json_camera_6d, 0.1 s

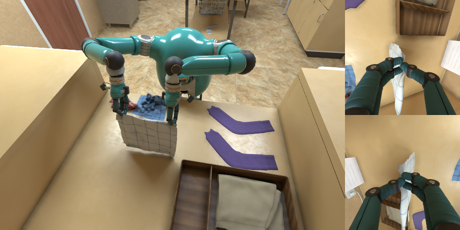R -229 -7 805, -3 86 50, 22 -48 85, 0, tips 0 -3 141, 12 6 144, -12 7 144. L -4 30 759, -4 87 50, -23 47 -85, 0, tips 0 4 142, 12 -7 145, -12 -6 145. Base. Camera 878, -5 -64 -77
{"right": {"position": [-0.229, -0.007, 0.805], "rotation": [-0.974, -0.138, 0.180, 0.225, -0.484, 0.846], "gripper": 0.000, "thumb": [0.000, -0.003, 0.141], "index": [0.012, 0.006, 0.144], "middle": [-0.012, 0.007, 0.144]}, "left": {"position": [-0.004, 0.030, 0.759], "rotation": [0.972, 0.148, -0.181, -0.230, 0.475, -0.849], "gripper": 0.000, "thumb": [0.000, 0.004, 0.142], "index": [0.012, -0.007, 0.145], "middle": [-0.012, -0.006, 0.145]}, "base": [0.000, 0.000, 0.000]}

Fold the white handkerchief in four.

{"right": {"position": [-0.232, -0.019, 0.780], "rotation": [-0.978, -0.129, 0.165, 0.205, -0.443, 0.873], "gripper": 0.000, "thumb": [0.000, 0.009, 0.134], "index": [0.012, -0.006, 0.139], "middle": [-0.012, -0.006, 0.138]}, "left": {"position": [-0.007, 0.016, 0.736], "rotation": [0.976, 0.135, -0.171, -0.213, 0.428, -0.878], "gripper": 0.000, "thumb": [0.000, -0.011, 0.134], "index": [0.012, 0.008, 0.138], "middle": [-0.012, 0.007, 0.138]}, "base": [0.000, 0.000, 0.000]}
